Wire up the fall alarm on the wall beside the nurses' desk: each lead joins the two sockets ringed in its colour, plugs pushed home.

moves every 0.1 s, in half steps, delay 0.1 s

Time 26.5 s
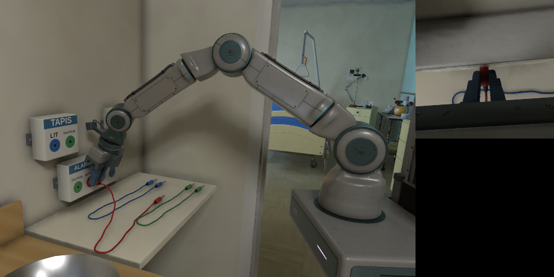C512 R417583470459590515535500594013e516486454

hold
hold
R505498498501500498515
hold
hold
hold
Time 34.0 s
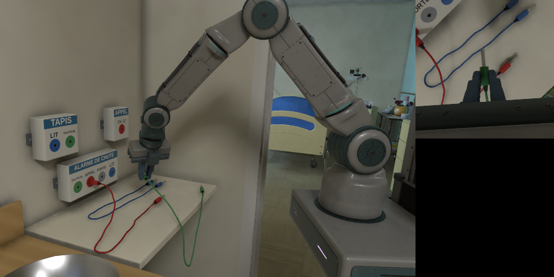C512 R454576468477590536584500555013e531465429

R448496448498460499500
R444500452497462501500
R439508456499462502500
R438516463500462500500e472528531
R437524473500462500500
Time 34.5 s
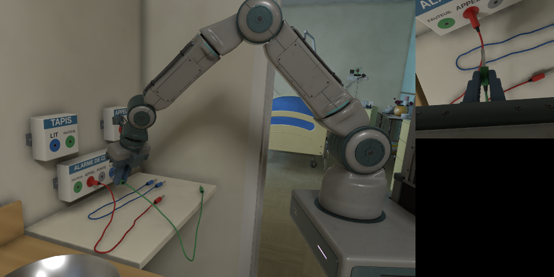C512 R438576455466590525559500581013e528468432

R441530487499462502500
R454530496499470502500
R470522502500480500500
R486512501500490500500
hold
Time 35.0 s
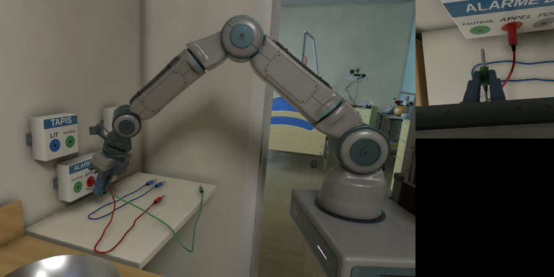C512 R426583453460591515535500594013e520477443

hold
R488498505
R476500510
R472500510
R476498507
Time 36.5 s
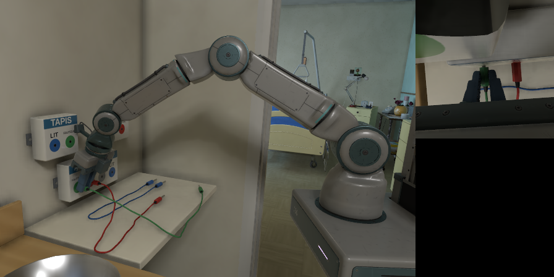C512 R412583458460591515535500594014e513488447

R476500507
hold
hold
R490500502
R501500498500500504500
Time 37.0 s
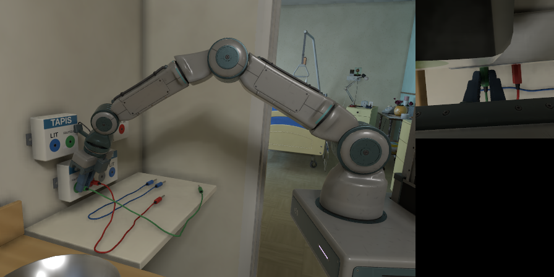C512 R412583458461591515535499594013e512490447

R503500499
R503500499
hold
hold
R502500501500500500515
hold
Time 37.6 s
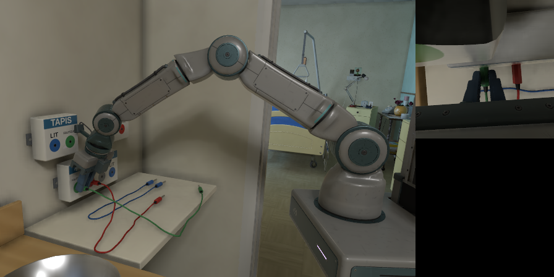C512 R412583458459590515535500594013e513488447

hold
hold
R509494496
R524486493500502500500
R550476495500508500500
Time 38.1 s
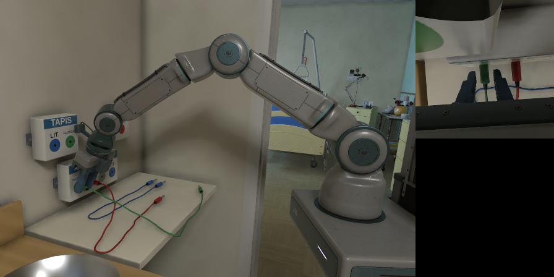C512 R414583458460590515535500594028e514487447

R578470498500514500500
R598470511500524500500
R607478529500532500500
R606488543499536497500
R603496553499536497500e544456485
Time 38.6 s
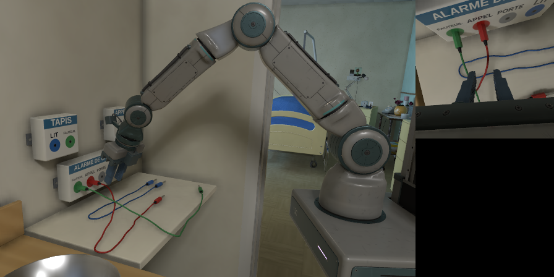C512 R440576462464590524556500583028e529467438

R599502561500536500500e537466490
R596508567500538500500e530474491
R595510568501538498500
R591512571501536498500
R590516573501536498500
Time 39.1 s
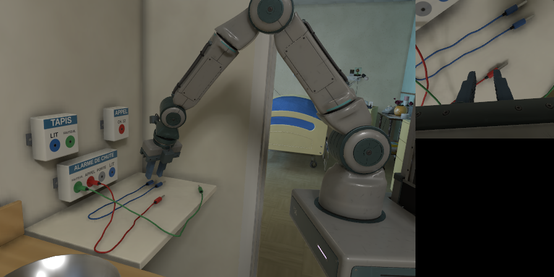C512 R466578479474590534580501560028e537460436

R588518574500538500500
R587520571500538500500
R589522572500536500500
R583526569501534498500
R573530559501532498500
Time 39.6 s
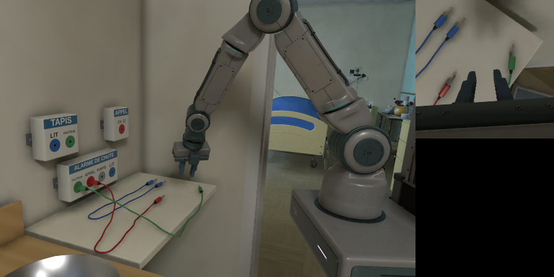C512 R487583497485590540595501533028e537460437

R554530542500526500500
R533526527500516500500
R518520514500510500500
hold
hold
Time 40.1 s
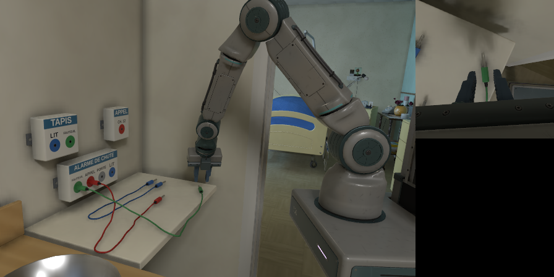C512 R498590505493590542599501515028e533464441

hold
hold
R500516500500496500500
R499530502500494500500
R497534501
R498528499
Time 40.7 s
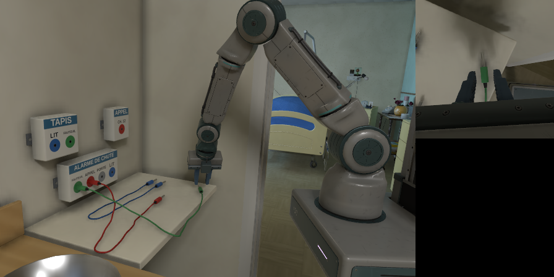C512 R498593505492590542598501518028e530466441

R500522500500498500500
R500518500
R500512500
R500508500
hold
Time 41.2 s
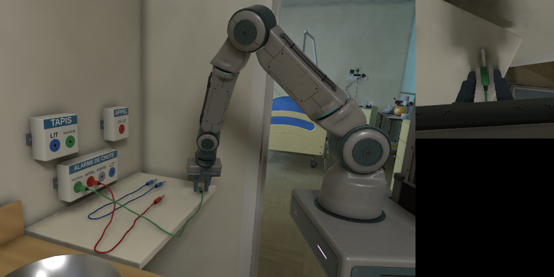C512 R498599505491590542598501519028e526470441

hold
R500500500500500500472
hold
hold
hold
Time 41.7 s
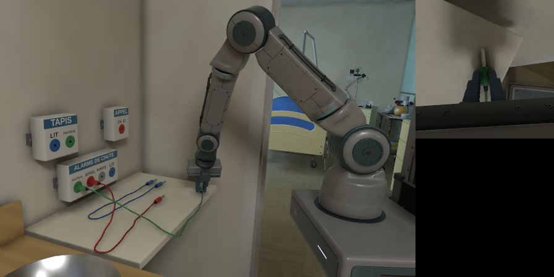C512 R498599505491590542598501519014e526471441

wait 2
R497486496
R491472491500496500500
R477456479500490500500
R461446466500482500500
R446440453498476499500
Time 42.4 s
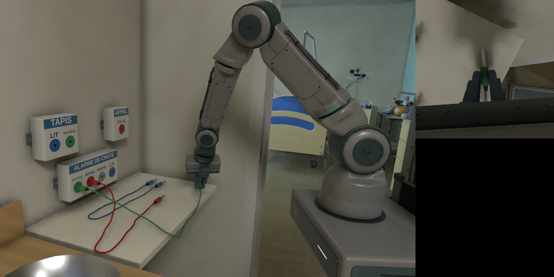C512 R495594503490590541597501522014e529467440

R437438444498472499500
R428442439500468500500e539470496
R427446437500468500500
R427450437500468500500
R425452436500468500500
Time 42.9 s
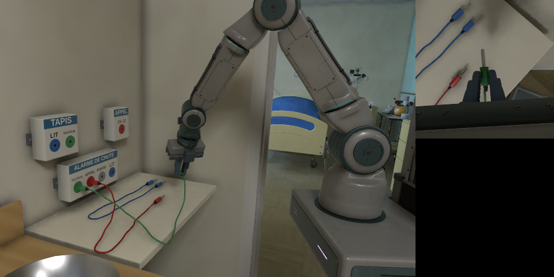C512 R478578488480591537588500547014e540458437

R425452433500468500500
R425454433500470500500
R425456433500470500500
R425456433499468502500
R424456435499468502500
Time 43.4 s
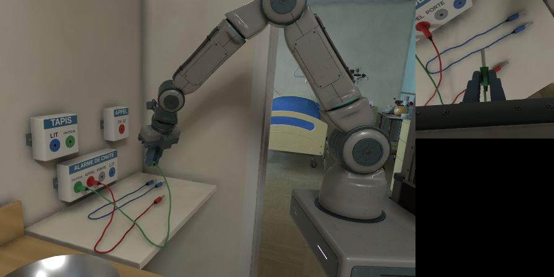C512 R458565470471591531571499570014e542457436

R423456436500468500500
R420456437498468499500
R419458439498470499500
R426462452499472502500
R433470460499476502500
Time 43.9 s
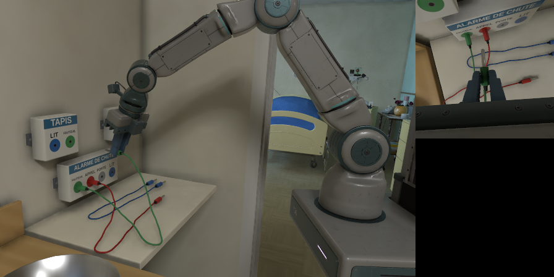C512 R435552452463591519545500589014e535462438

R449480477500482500500
R464490490500488500500
R483496498
hold
hold
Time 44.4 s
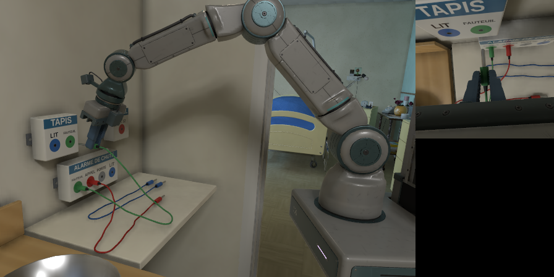C512 R425548448461591514534500594014e531466440

hold
hold
R488498505
R475498509
R472500510
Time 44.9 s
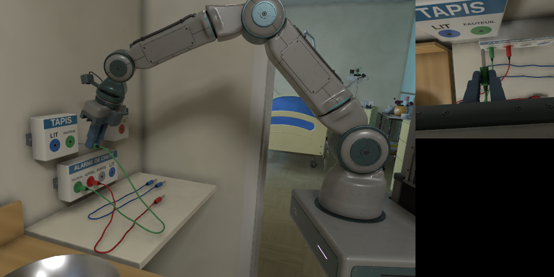C512 R423548449460591515535500594014e529467440

R476500510
R480498508
R481500506
R481500506
R478500507
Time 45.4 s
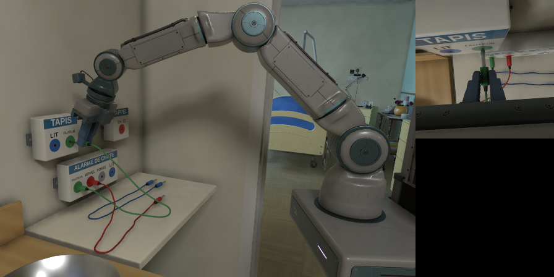C512 R417548451461591515535500594014e525471441

R472502510501500503500
R474502511
R472502510
R469502511501500503500
R472502510
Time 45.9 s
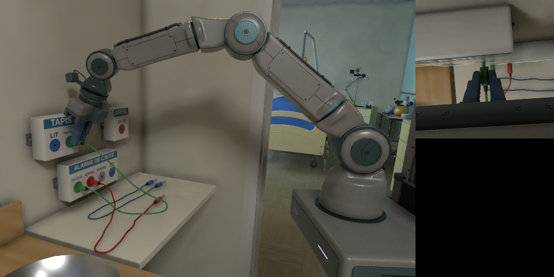C512 R412548453460591515535500594014e521476442

R477502508
R475504509502500505500
hold
hold
R488502505500500504500
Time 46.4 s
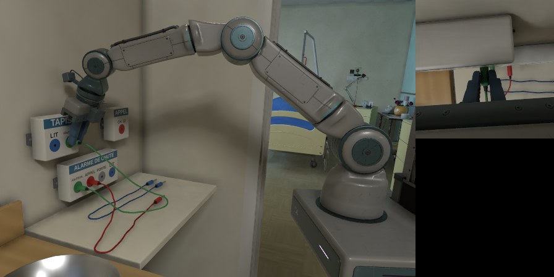C512 R411548453461591515535499594014e519479442

R499502502
R502502501499500502500
R502502501
hold
hold
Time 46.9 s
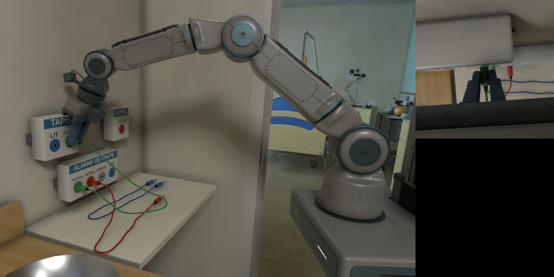C512 R411548453460591514534500594014e520477442

hold
hold
R502502501500500500515
hold
hold
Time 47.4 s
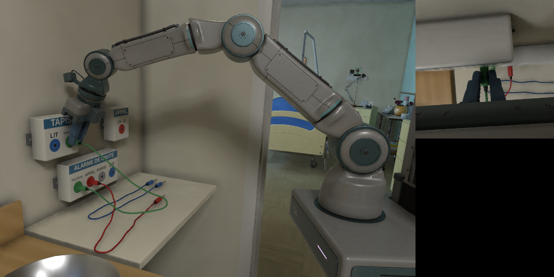C512 R411548453460591514534500594028e521477443

hold
R507496495500502500500
R524490493
R550482488500508500500e540456494
R579474488500518500500
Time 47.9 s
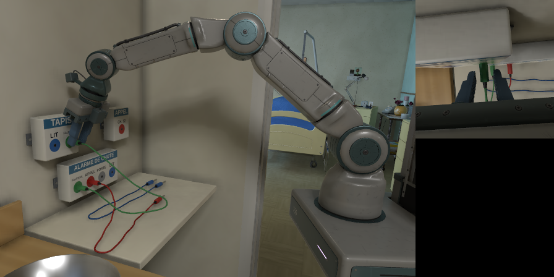C512 R413547452460591515535500594029e523474442

R596476494500526500500
R598482507500534500500
R588494526501538498500
R578506546501540498500
R567516561501540498500
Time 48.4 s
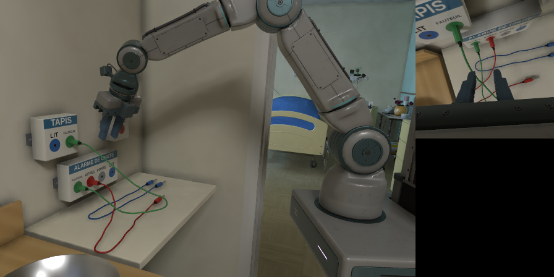C512 R436543453465590524557501582029e539459436

R555522572500540500500
R543526577500540500500
R532530580501540498500
R525534581501540498500
R520536581500540500500
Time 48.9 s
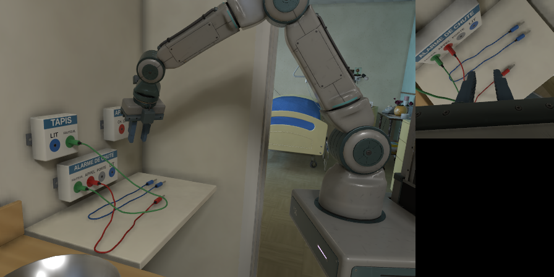C512 R450549472476590535583500555029e542457436

R519538580500540500500
R517540579500540500500
R512544579500540500500
R509548577500538500500e456540531
R505552573500538500500e455546533
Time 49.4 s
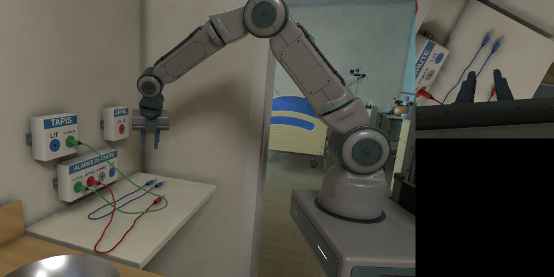C512 R455559493491591541598500521029e532464440

R502556569500540500500
R497560562500540500500
R491564556502538501500
R485568549502538501500
R479570539500538500500
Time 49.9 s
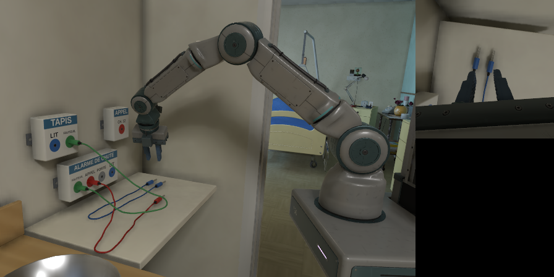C512 R455575511506591542599500484029e519480449

R477562526500532500500
R481546515500522500500
R489528508502514501500
hold
R498502499
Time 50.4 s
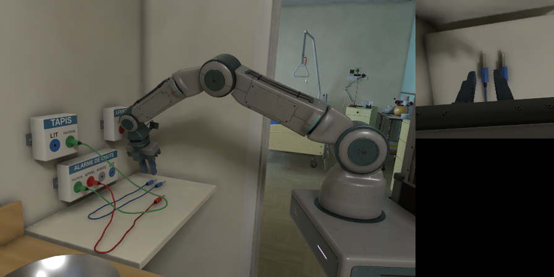C512 R451589518517591539591500459029e510499455

hold
hold
R500514500
R500528500500502500500
R500534500
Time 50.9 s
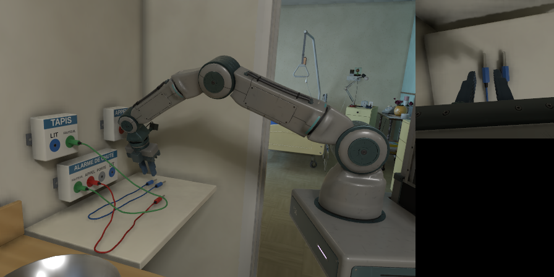C512 R450591518517591539591501459029e509500455

R500530500
R501522498
R501518498
R500512500
R500508500
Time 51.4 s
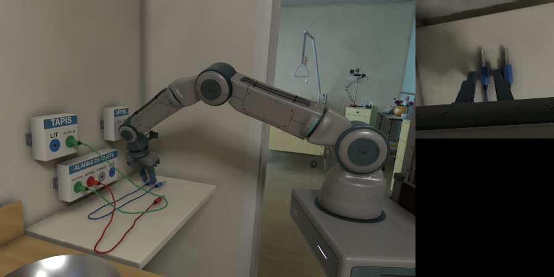C512 R450598517517590539591501458029e507504455

hold
hold
R500500500500500500471
hold
hold
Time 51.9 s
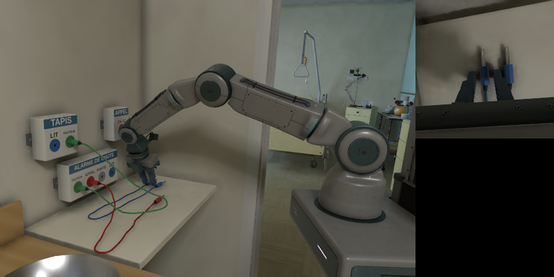C512 R450599517517591539591501458020e507505455

hold
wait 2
R500488500500490500500
R499476497500480500500
R497470494500472500500
R497472489500464500500
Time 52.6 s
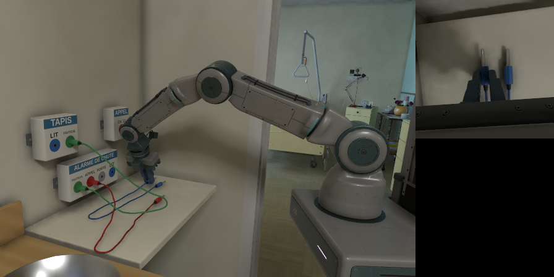C512 R450597517514590540594501465013e508501454

R496474486500460500500
R496476482500462500500
R495480479500462500500
R496482478500462500500
R498484474500462500500
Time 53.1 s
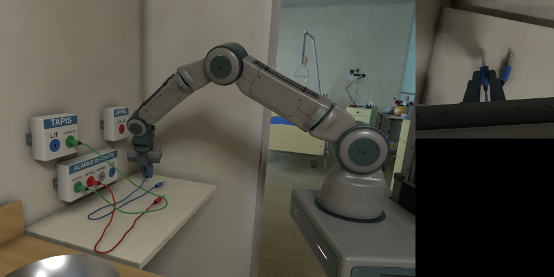C512 R449590513500590543600501499013e513490451

R496486473500460500500e527464505
R497490471500460500500
R497490471500462500500
R496492469500462500500
R496494469498462499500
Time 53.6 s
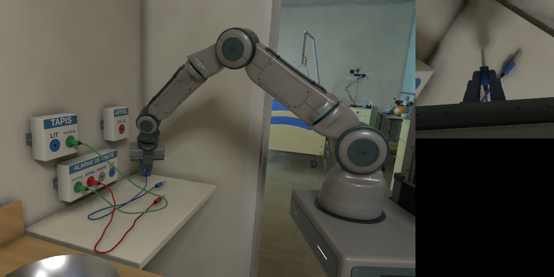C512 R448587506484590541594501535013e520480451

R497494471498462499500
R495492470500460500500
R495494468500460500500
R495494468499462502500
R493494471499462502500
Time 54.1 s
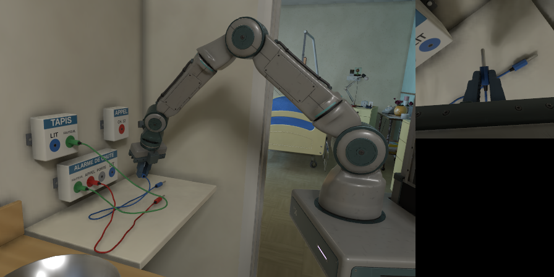C512 R447585497471590532575500566013e526474454

R489492469500460500500
R484494471500460500500
R479496475500462500500
R478496486500466500500
R480498494500472500500
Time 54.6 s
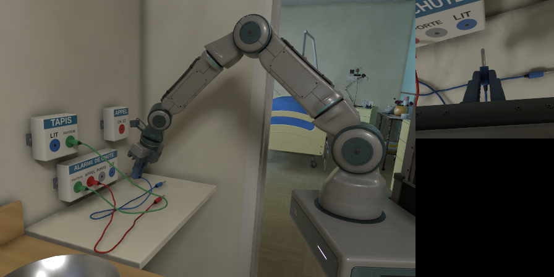C512 R443583490461590520546500589013e531473462

R488500501500484500500
hold
hold
hold
R488500505
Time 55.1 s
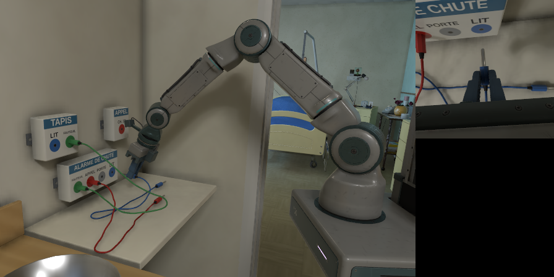C512 R440583489459590515534500594013e532475468

R475500509
R469500511
R474500511
R480500508
R481498506499500502500
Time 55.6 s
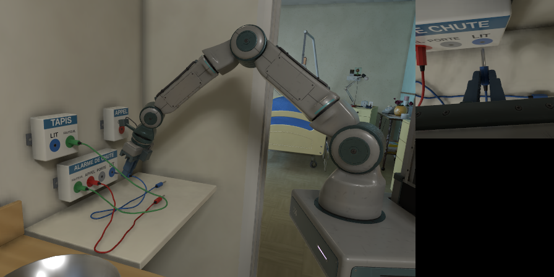C512 R435583491459590515535500594013e529479469

R481498506
R479500509
R476500507
R473500508
R469500511501500503500
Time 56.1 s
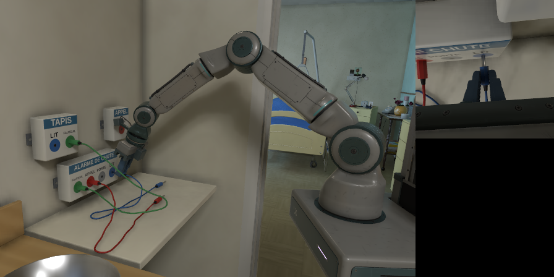C512 R430583493459590515535500594013e527483471

R469500511502500505500
R467502512
R469502511
R477500508
hold
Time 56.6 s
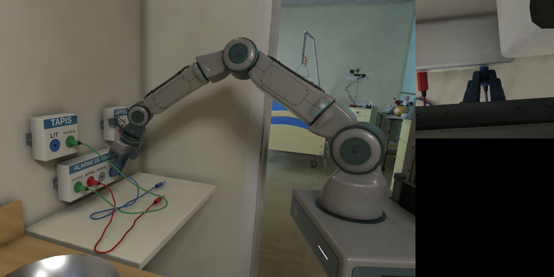C512 R426583495460590515535500594013e524487472

hold
R492500502
R500500500501500503500e507492504
R503498499
hold
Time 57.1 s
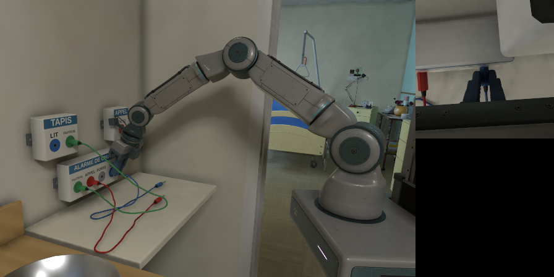C512 R426583495459590515535500594013e525486472

hold
R501500498500500500515
hold
hold
hold
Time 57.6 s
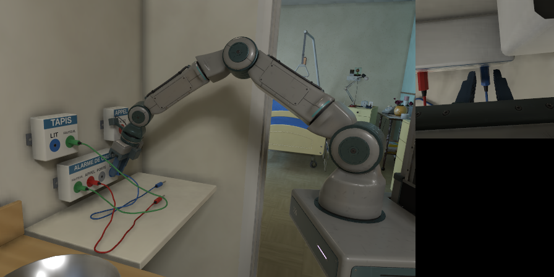C512 R426583495459590515535500594028e525486473

R503498499
R515490497500502500500
R529482493500508500500
R543472491500520500500
R550466490500530500500
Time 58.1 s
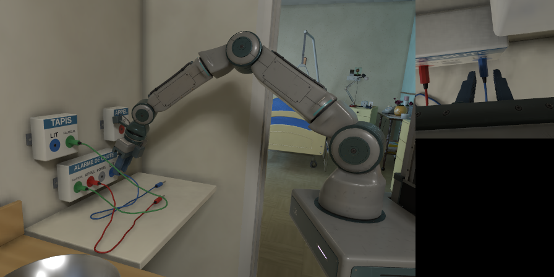C512 R431580493460590518541501591028e528479469

R549466497500536500500
R546470502500538500500
R543472509501538498500
R541470513501538498500
R538470518498538499500
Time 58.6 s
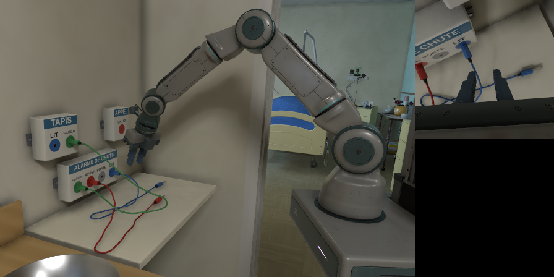C512 R443572494467590529567500574028e531470458

R535472523498538499500
R531472530500538500500
R527474535500536500500
R524478540501536498500
R522486543501538498500e494506503
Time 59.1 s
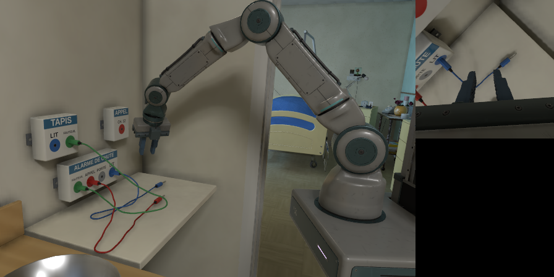C512 R451565501479590538588501547028e534466452

R520502540500538500500
R521520538500538500500
R515534531500538500500
R513542523500538500500
R510546515500536500500
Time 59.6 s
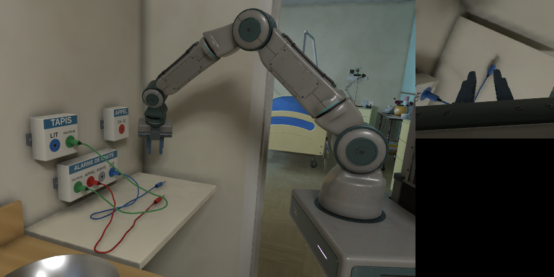C512 R456569511493590542599501513028e529470453

R509546509500536500500
R508548506500538500500
R506548506498538499500
R505550503498538499500
R506548501500536500500
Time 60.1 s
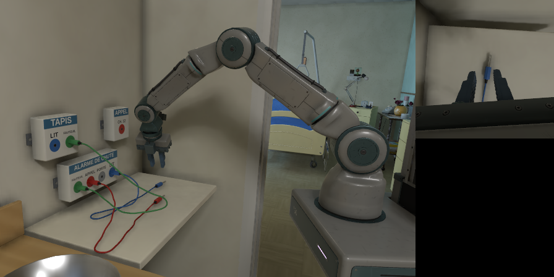C512 R458581513509591541597501478028e520480452

R504540500500530500500
R503530499500524500500
R502516501500514500500
R501506498
hold
